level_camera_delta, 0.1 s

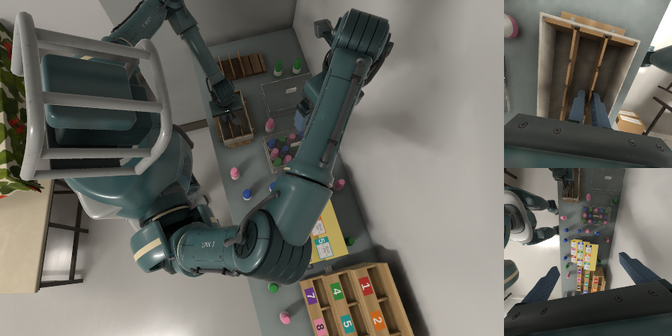R 141 574 285, -1 100 0, 84 1 54, 110. L -96 1141 531, 0 100 0, -96 0 -27, 13. Base. Camera 1973, 0 96 28, 100 0 0

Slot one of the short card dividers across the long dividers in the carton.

R500500500 L500499500 B500500500
